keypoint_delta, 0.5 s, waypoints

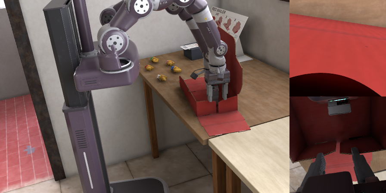R 240 669 1326, -3 100 0, 99 2 13, 54. L 242 739 1467, 1 100 0, 7 0 -100, 94. Base. Camera 754, -5 43 90, 99 11 0

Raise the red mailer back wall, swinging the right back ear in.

R497508520497500498509498501 L498510500501500501501500501 B500500500
